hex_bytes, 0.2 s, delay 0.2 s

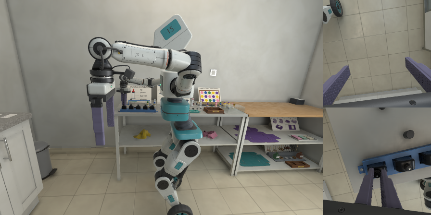R -356 392 1430, 0 100 0, 96 0 -28, 15. L -178 224 464, 0 100 0, 10 0 -100, 128. Base. Camera 469, 1 28 96, 100 -4 0

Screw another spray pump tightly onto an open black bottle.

8018068017FF7FD90BFFF800800800800800800000800800800
